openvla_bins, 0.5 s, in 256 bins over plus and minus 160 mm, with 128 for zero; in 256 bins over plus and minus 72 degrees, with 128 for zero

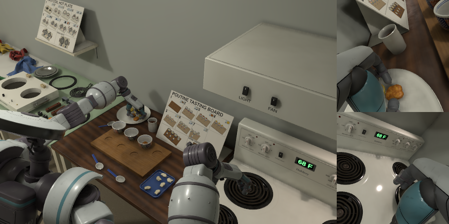R 208 292 1172, 1 82 58, 97 -15 20, 119, tips 21 -14 152, 30 130 154, 6 130 155. L -205 39 2072, 0 81 58, -94 -19 28, 20, tips 24 -30 133, 25 -87 135, 9 -54 93. Camera 1248, -1 -81 -58

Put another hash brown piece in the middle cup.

128 128 128 128 128 128 255 128 128 128 128 128 128 128 128 128 124 131 132 128 128 128 43 128 128 128 128 128 128 128 128 128
